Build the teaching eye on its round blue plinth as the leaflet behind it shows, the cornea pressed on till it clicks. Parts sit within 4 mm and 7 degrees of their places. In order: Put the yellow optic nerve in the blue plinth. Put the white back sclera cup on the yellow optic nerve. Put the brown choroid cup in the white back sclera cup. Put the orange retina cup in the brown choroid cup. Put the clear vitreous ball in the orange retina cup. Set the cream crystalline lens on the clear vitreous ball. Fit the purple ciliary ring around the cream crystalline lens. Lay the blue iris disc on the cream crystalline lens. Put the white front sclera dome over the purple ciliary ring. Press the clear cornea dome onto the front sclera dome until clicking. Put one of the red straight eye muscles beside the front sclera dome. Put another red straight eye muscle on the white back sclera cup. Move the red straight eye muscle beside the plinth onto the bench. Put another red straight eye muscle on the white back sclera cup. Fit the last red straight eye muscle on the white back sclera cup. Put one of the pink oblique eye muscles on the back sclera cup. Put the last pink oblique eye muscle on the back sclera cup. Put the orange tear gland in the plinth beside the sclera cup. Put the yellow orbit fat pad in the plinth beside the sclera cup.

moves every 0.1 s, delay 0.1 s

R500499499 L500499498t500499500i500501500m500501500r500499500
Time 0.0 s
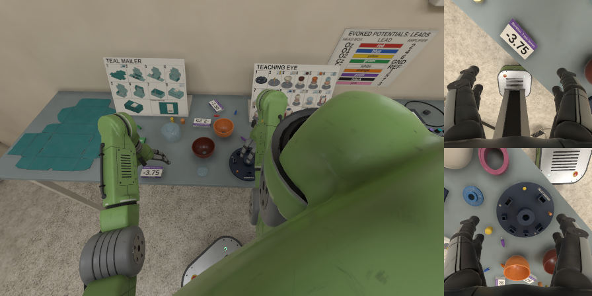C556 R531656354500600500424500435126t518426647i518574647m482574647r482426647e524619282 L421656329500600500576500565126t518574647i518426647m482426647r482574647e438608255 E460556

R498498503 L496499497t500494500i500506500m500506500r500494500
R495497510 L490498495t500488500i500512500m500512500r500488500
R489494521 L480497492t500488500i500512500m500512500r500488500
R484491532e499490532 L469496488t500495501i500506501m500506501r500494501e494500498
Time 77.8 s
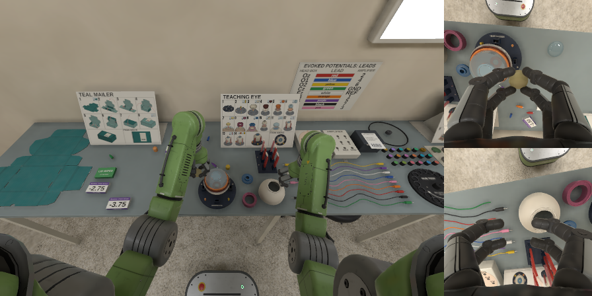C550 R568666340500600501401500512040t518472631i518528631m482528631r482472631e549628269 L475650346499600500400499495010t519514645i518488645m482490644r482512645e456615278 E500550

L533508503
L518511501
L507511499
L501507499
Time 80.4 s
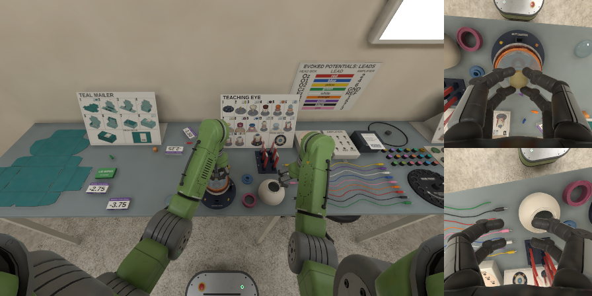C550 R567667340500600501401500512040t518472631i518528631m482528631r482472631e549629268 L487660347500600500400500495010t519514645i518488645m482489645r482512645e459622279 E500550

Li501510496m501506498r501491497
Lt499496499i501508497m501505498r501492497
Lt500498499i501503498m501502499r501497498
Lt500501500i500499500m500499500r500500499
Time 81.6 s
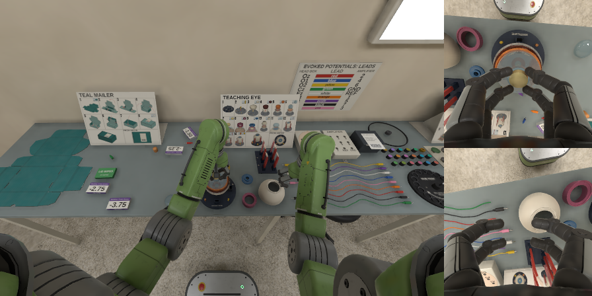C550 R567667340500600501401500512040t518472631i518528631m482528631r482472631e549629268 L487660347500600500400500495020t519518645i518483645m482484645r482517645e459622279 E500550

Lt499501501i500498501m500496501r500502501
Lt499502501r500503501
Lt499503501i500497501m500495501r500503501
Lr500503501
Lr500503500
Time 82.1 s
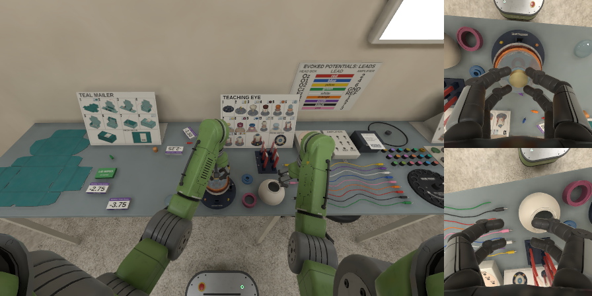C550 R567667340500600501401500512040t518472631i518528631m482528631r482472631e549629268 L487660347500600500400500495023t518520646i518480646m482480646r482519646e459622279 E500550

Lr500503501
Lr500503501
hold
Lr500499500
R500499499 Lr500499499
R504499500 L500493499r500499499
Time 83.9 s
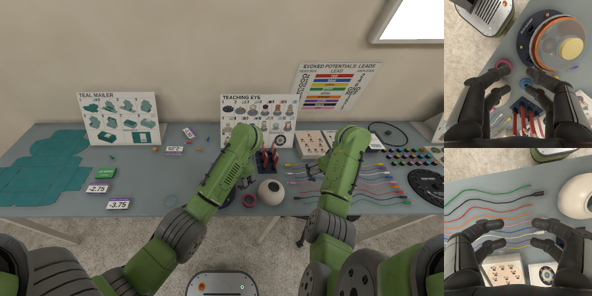C550 R598667347500600500401500512040t518472631i518528631m482528631r482472631e563624281 L514661338499600500449500586025t518521646i518480646m482479646r482521646e470617277 E500550

L520532491501534499500t500503500i500497500m500497500r500502500
L515530494501525499500t500508500i500492500m500492500r500508500
L510528495500515499500t500513500i500486500m500487500r500513500
L505522496500507499500t500517500i500483500m500483500r500517500
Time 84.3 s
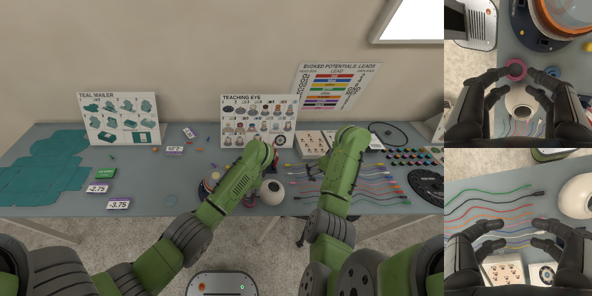C550 R598667347500600500401500512040t518472631i518528631m482528631r482472631e563624281 L522674335499600500491500600034t518525646i518475646m482475646r482525646e473621276 E500550

L501516497501502499500t500515500i500484500m500484500r500516500
L499508499
L499503499
L499500499
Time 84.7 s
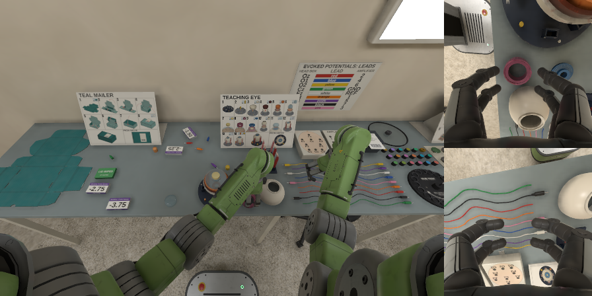C550 R598667347500600500401500512040t518472631i518528631m482528631r482472631e563624281 L523681334500600500495500600066t518541646i518460646m482459647r482541646e473623276 E500550

hold
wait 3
R498499499
R497498499
hold
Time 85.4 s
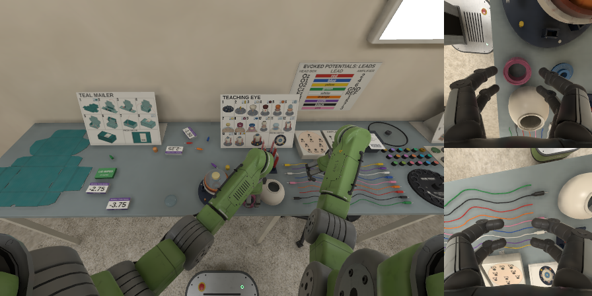C550 R598667347500600500401500512040t518472631i518528631m482528631r482472631e563624281 L523681334500600500495500600069t518542646i518458646m482457646r482543646e472623276 E500550

hold
hold
L501505499
L502511499
L502518499
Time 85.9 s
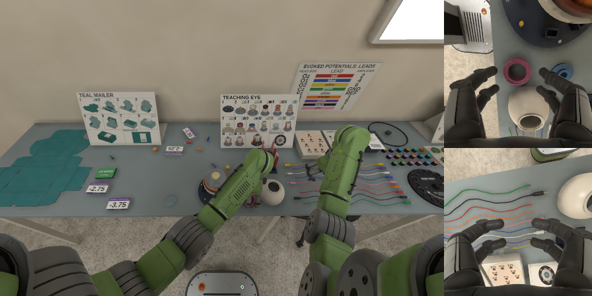C550 R598667347500600500401500512040t518472631i518528631m482528631r482472631e563624281 L524683334500600500495500600069t518542646i518458646m482457646r482543646e473624276 E500550

L501522499t500497500i500503500m500503500r500497500
L500521498i500504500m500504500r500496500
L499515499500500499500t500494500i500509500m500509500r500491500
L499509499t500499500i500501500m500501500r500499500
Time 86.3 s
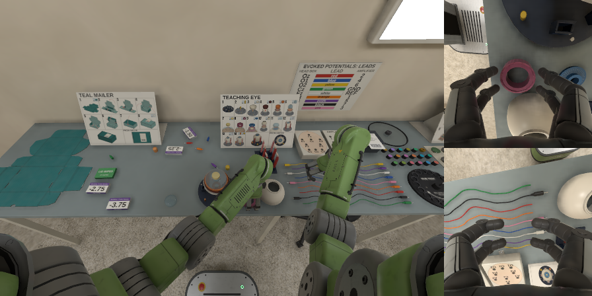C550 R598667347500600500401500512040t518472631i518528631m482528631r482472631e563624281 L525691334500600500495500600064t518540646i518460646m482460646r482540646e473626276 E500550

L499504499t500495500i500506500m500506500r500494500
Lt501500500i500499500m500499500r500501500
Lt501500500i500499500
Lt500498500i500502500m500502500r500498500
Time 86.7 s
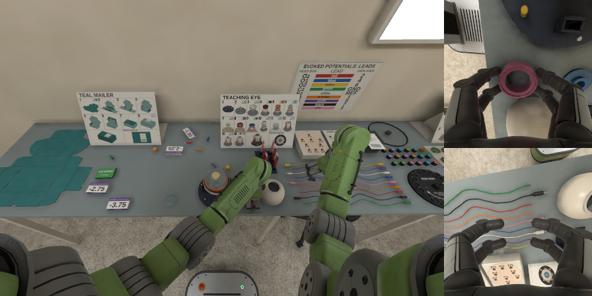C550 R598667347500600500401500512040t518472631i518528631m482528631r482472631e563624281 L525693334500600500495500600058t519537646i518463646m482463646r482537646e473627276 E500550

Lt500495500i500505500m500505500r500495500
Li500505500m500505500
Lt500499500i500500501m500505500r500499500
Lt500498500i500504500r500496500
Lt500494499i500510498m500509498r500491499
Lt500490498i500516496m500514497r500485497
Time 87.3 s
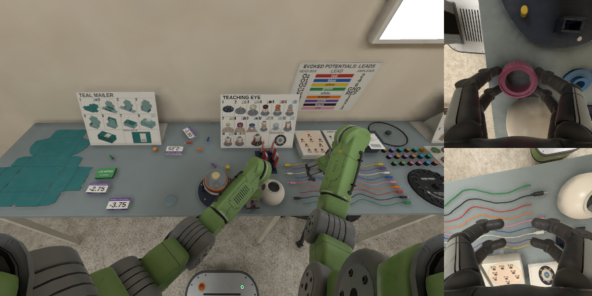C550 R598667347500600500401500512040t518472631i518528631m482528631r482472631e563624281 L525693334500600500495500600054t519535647i518465647m482466647r482535646e473627276 E500550

hold
Li500513497
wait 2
L499492499
L498482499
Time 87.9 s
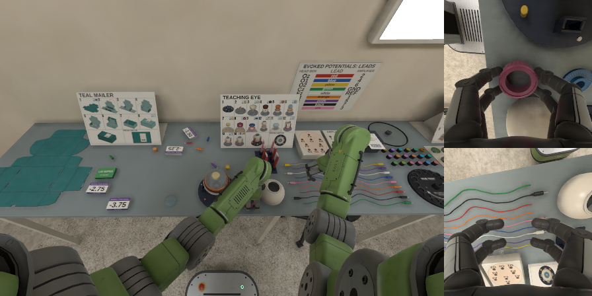C550 R598667347500600500401500512040t518472631i518528631m482528631r482472631e563624281 L525693334500600500495500600051t519534646i518467646m482467646r482534646e473627276 E500550

L494470501
L489461502
L484455504
L479453507
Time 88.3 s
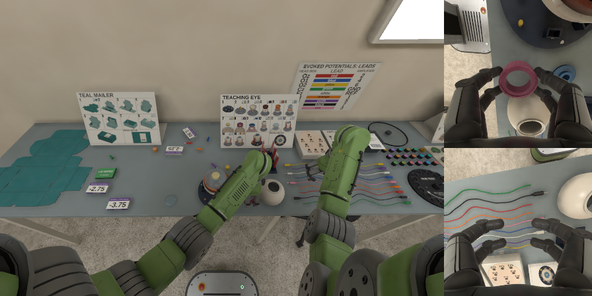C550 R598667347500600500401500512040t518472631i518528631m482528631r482472631e563624281 L522679335501600500495500600051t519534646i518467646m482467646r482534646e471623276 E500550

L474454508
L471456509
L466460511
L462464513
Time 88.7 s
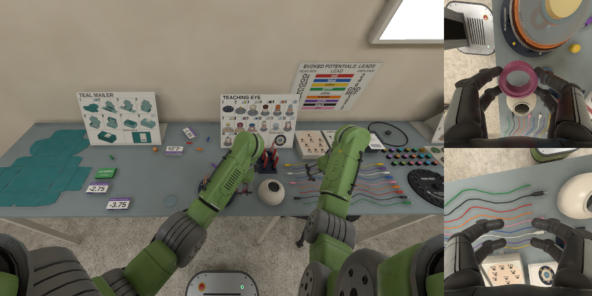C550 R598667347500600500401500512040t518472631i518528631m482528631r482472631e563624281 L512662338501600501495499600051t519534646i518467646m482467646r482534646e468617276 E500550

L458472514
L457480514
L462491512
L471501509
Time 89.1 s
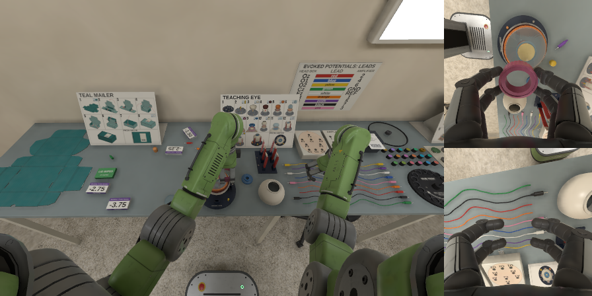C550 R598667347500600500401500512040t518472631i518528631m482528631r482472631e563624281 L495650344501600500495500600051t519534646i518467646m482467646r482534646e461610278 E500550

L482508505
L492509501
L497506499
L499503499
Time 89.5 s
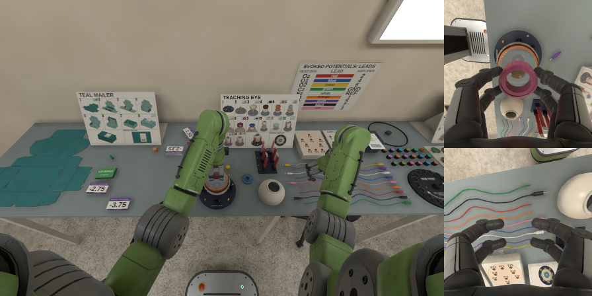C550 R598667347500600500401500512040t518472631i518528631m482528631r482472631e563624281 L487652347501600500495500600051t519534646i518467646m482467646r482534646e459611278 E500550

L499501499
hold
hold
L498504498
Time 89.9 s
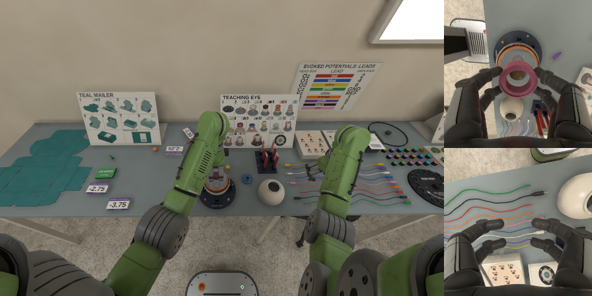C550 R598667347500600500401500512040t518472631i518528631m482528631r482472631e563624281 L487653347500600500495500600051t519534646i518467646m482467646r482534646e458611278 E500550

L498508498
L499509498
L499508499
L499507499
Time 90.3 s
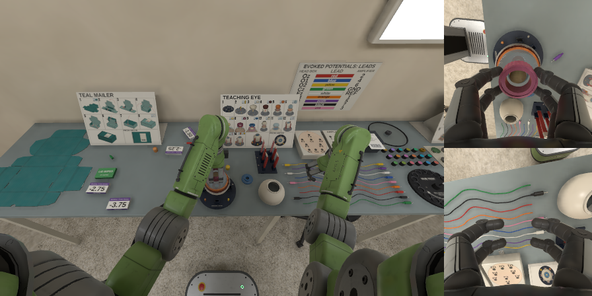C550 R598667347500600500401500512040t518472631i518528631m482528631r482472631e563624281 L487657347500600500495500600051t519534646i518467646m482467646r482534646e458614278 E500550

L499505499
L499506499
L499508499
L499505499
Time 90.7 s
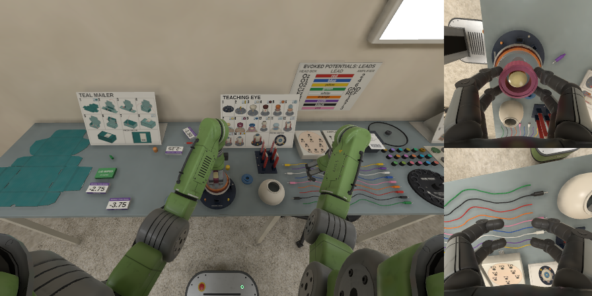C550 R598667347500600500401500512040t518472631i518528631m482528631r482472631e563624281 L487660347500600500495500600051t519534646i518467646m482467646r482534646e458616278 E500550

L499503499
hold
hold
hold
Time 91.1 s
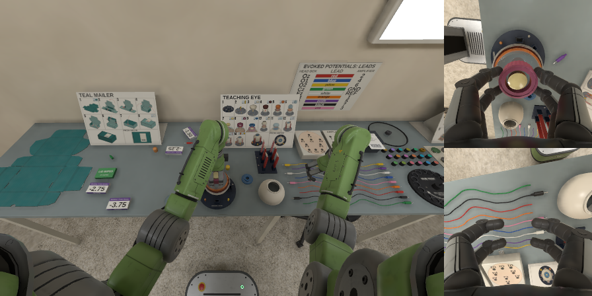C550 R598667347500600500401500512040t518472631i518528631m482528631r482472631e563624281 L487661347500600500495500600053t519535646i518465646m482466646r482535646e458616278 E500550

Lt500495499i500507499m500506499r500493499
Lt500499500i500501500m500501500r500499500
Lt500501500i500499500m500499500r500501500
Lt500502500i500499500m500499500r500502500
Lt500502500i500498500m500498500r500502500
Lt500503500i500497500m500497500r500503500
Lt500503500i500496500m500496500r500503500
Li500498500
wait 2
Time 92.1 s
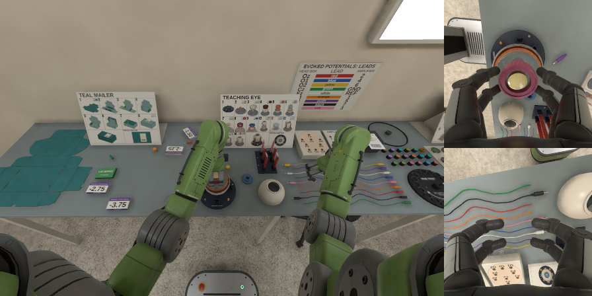C550 R598667347500600500401500512040t518472631i518528631m482528631r482472631e563624281 L487661347500600500495500600061t518539646i518461646m482462646r482539646e458616278 E500550

Lt499500500i500499500
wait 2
R492500500 L499491499
R484500501 L498483499
R472500503500498500500 L492477500
R462500505500496500500 L485475501
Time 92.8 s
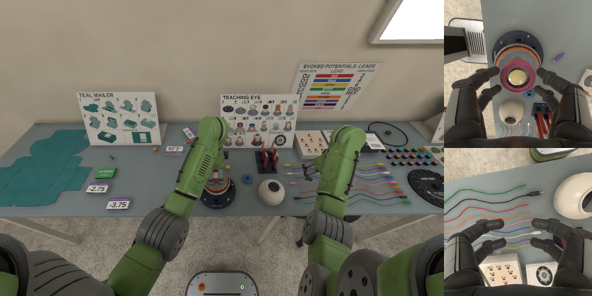C550 R591667348500600500401500511040t518472631i518528631m482528631r482472631e560625280 L486655347500600500495500600062t518539646i518461646m482462646r482539646e458613278 E500550

R455501507500493500500 L471480505
R452501508500491500500 L457489508
R451501508500490500500 L450497510
R451501508500489501500 L447501511e483495505
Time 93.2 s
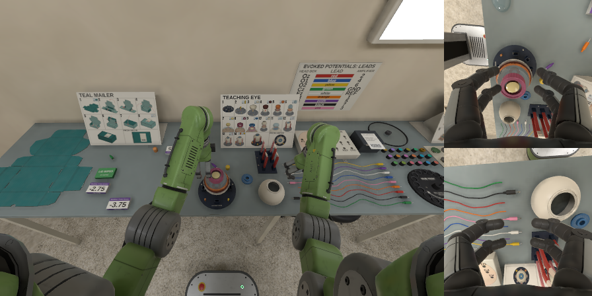C550 R572668352501600500400501499040t518472631i518528631m482528631r482472631e552627280 L470649351501600500495500600062t518539646i518461646m482462646r482539646e452609279 E500550

R451502508500489501500 L446504511e483496506
R451502508500489501500 L447505511e483498507
R452503508501489500500 L447505511
R452503508501489500500 L447505511
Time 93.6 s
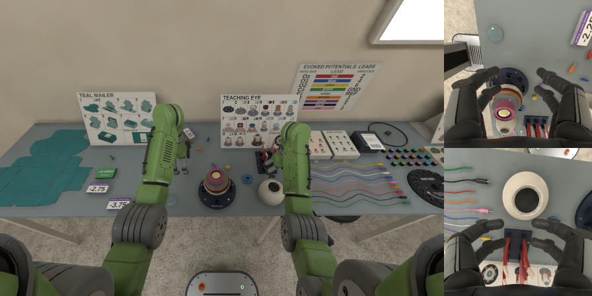C550 R551670356501600500402501482040t518472631i518528631m482528631r482472631e545628281 L447652356501600499495501600062t518539646i518461646m482462646r482539646e445608281 E500550

R453505510500489501500 L447506511
R455508512500489501500 L448506510
R460514516500490501500 L452505510
R466519518500491501500 L457504509
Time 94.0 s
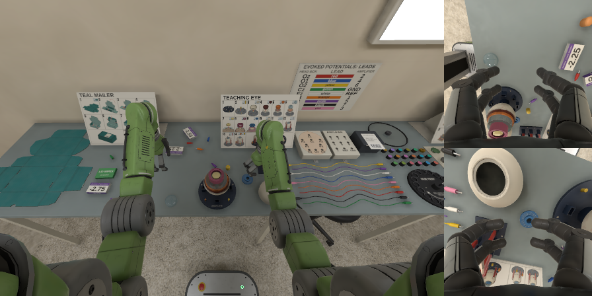C550 R533673360501600500405501468040t518472631i518528631m482528631r482472631e540628285 L427655361501600499495501600062t518539646i518461646m482462646r482539646e439607285 E500550

R476522515501494501500 L467503506
R487522511 L479502503
R496517505 L491500501
R500511501
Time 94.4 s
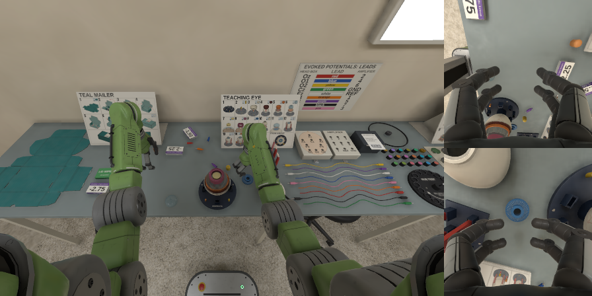C550 R524683366501600499408500461040t518472631i518528631m482528631r482472631e536628290 L414656363501600500495500600062t518539646i518461646m482462646r482539646e433606289 E500550

R501507499
hold
R501501499
hold
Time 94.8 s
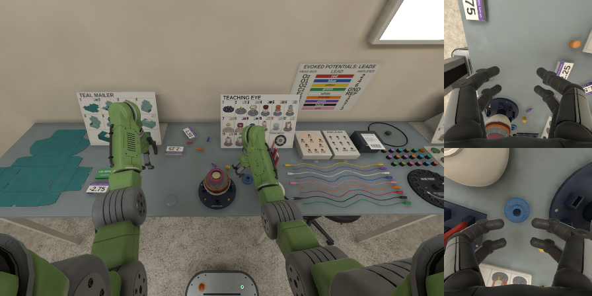C550 R524685367500600500408500461040t518472631i518528631m482528631r482472631e536629291 L414656363500600500495500600062t518539646i518461646m482462646r482539646e432607289 E500550

hold
hold
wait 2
R502499499 L501499498
R503499499 L502499498
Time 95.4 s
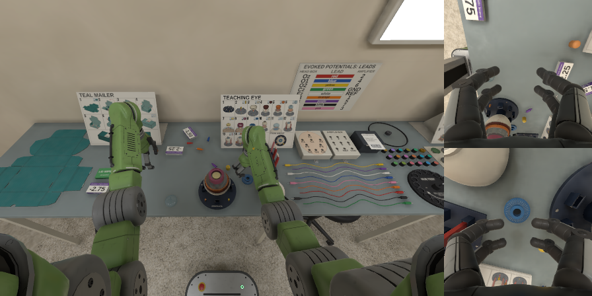C550 R524685367500600500408500461040t518472631i518528631m482528631r482472631e536629290 L414656363500600500495500600062t518539646i518461646m482462646r482539646e432607289 E500550

hold
hold
hold
R500505498
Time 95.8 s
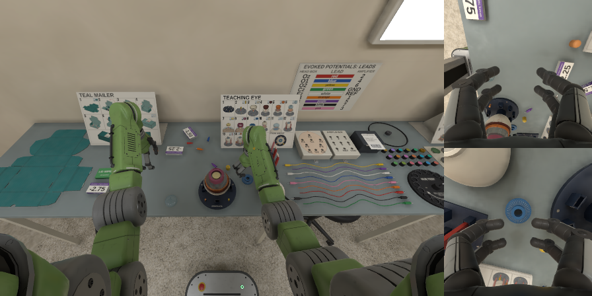C550 R524685367500600500408500461040t518472631i518528631m482528631r482472631e536629290 L414656363500600500495500600062t518539646i518461646m482462646r482539646e433607289 E500550

R501511498
R501518499
R501523500
R501522499
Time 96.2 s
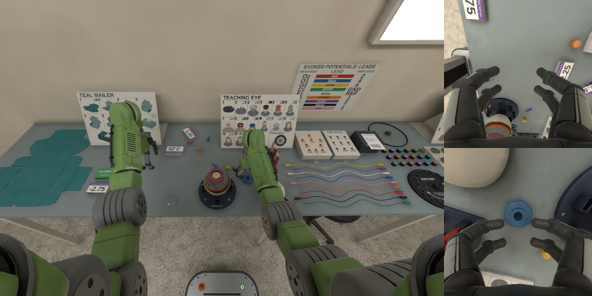C550 R525693367500600500408500461040t518472631i518528631m482528631r482472631e536630290 L414656363500600500495500600062t518539646i518461646m482462646r482539646e433607289 E500550

R501516499
R501510498
hold
R500500499
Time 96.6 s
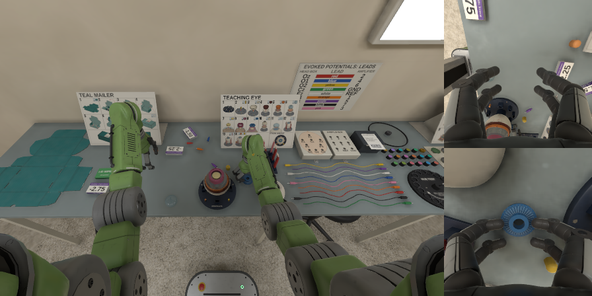C550 R525698367500600500408500461040t518472631i518528630m482528631r482472631e536631290 L414656363500600500495500600062t518539646i518461646m482462646r482539646e433607289 E500550

hold
hold
Rt500502500i500497500m500497500r500503500
Rt500508500i500492500m500491500r500509500
Rt500504500i500497500m500497500r500503500
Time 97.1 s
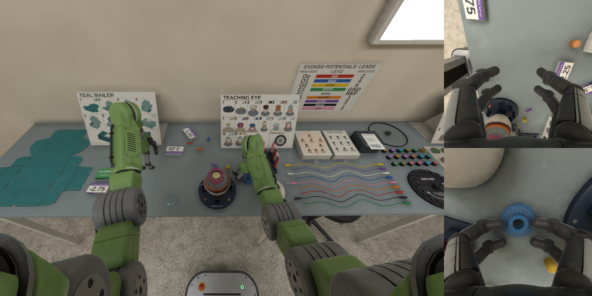C550 R525698367500600500408500461035t518474631i518526630m482525631r482475631e536631290 L414656363500600500495500600062t518539646i518461646m482462646r482539646e433607289 E500550

Rt500502499i500496499m500496498r500504498
Rt500501499i500496499m500496498r500504498
Ri500496498
Rt500502499i500496499m500496499r500504499
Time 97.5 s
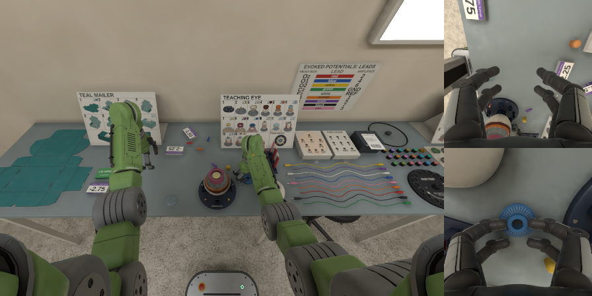C550 R525698367500600500408500461027t518478630i518521629m482520629r482480629e536631290 L414656363500600500495500600062t518539646i518461646m482462646r482539646e433607289 E500550

Rt500503499i500496499m500497499r500503499
Rm500497499r500503499
R501498499t500504500
R501491499i500495499m500498500r500502500
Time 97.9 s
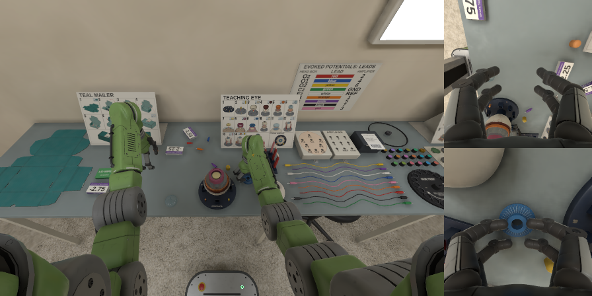C550 R525698367500600500408500461026t518479630i518520629m482517628r482483628e536631290 L414656363500600500495500600062t518539646i518461646m482462646r482539646e433607289 E500550

R499482498t500504499m500498500r500502500
R495470496i500494498m500498500r500502500
R490459494t500504498i500494498
R483452492
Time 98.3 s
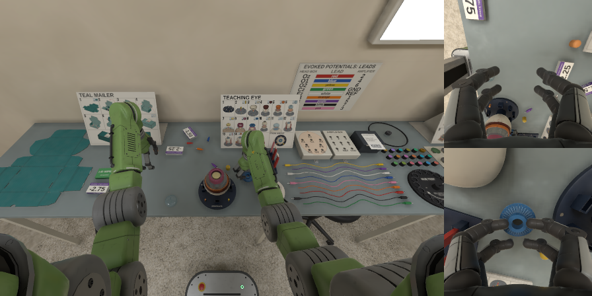C550 R522686366500600501408500461025t518479630i518520630m482515628r482485628e535630289 L414656363500600500495500600062t518539646i518461646m482462646r482539646e433607289 E500550

R477451490
R474451489
R472453488
R469455487
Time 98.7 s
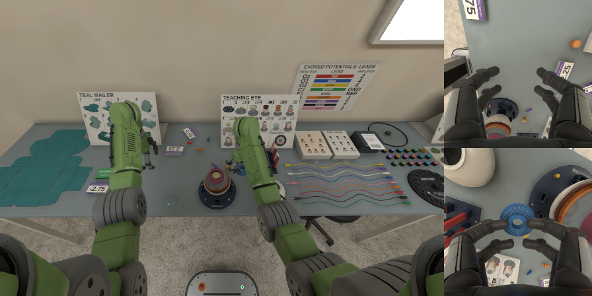C550 R511665362500600501408500461025t518479630i518520630m482515628r482485628e531624289 L414656363500600500495500600062t518539646i518461646m482462646r482539646e433607289 E500550

R466459485
R460467483
R457478481
R462492483
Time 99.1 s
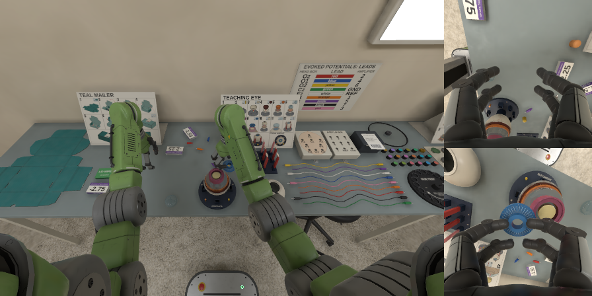C550 R494651355500600501408500461025t518479630i518520630m482515628r482485628e523616288 L414656363500600500495500600062t518539646i518461646m482462646r482539646e433607289 E500550

R471504487
R483510492
R493511496
R499507498
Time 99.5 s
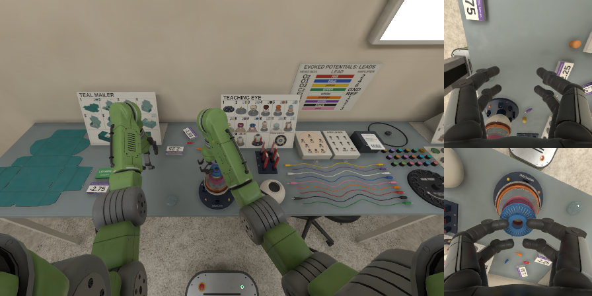C550 R486654351500600500408500461025t518479630i518520630m482515628r482485628e520617287 L414656363500600500495500600062t518539646i518461646m482462646r482539646e433607289 E500550

R502503498
hold
hold
Re502479497
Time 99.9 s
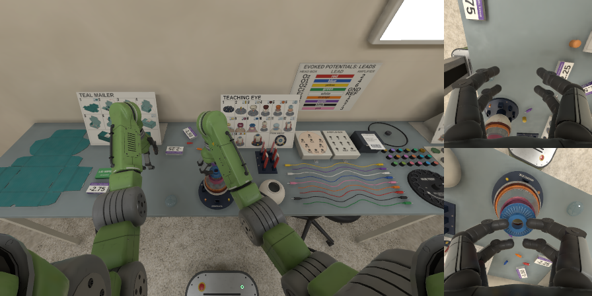C550 R486655351500600500408500461025t518479630i518520630m482515628r482485628e520619287 L414656363500600500495500600062t518539646i518461646m482462646r482539646e433607289 E500550

Re502479497
hold
R501499499
R501500499
R501502499501500499500
R502505499
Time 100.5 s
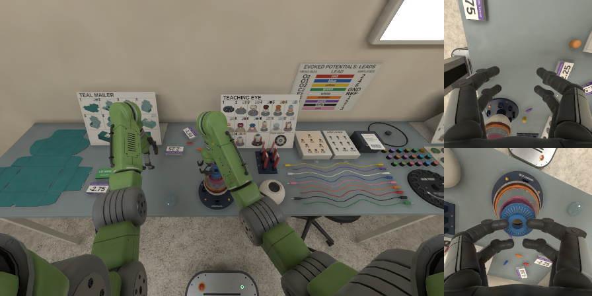C550 R486656351501600500408501461025t518479630i518520630m482515628r482485628e520619287 L414656363500600500495500600062t518539646i518461646m482462646r482539646e433607289 E500550

R502507498501500499500
R502507498502500498500e500503498
R501506499e500501499
R501505499e500502501
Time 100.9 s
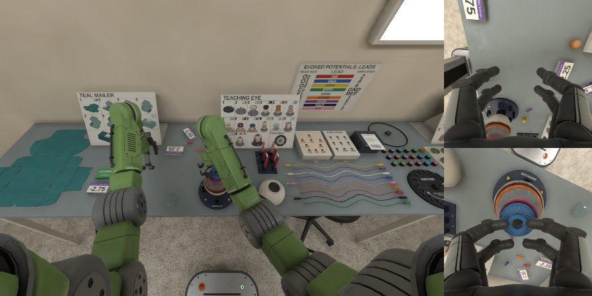C550 R486660351503600502408504461025t518479630i518520630m482515628r482485628e520621285 L414657363500600500495500600062t518539646i518461646m482462646r482539646e433607289 E500550

R501504499e500502501
R501502499
hold
hold
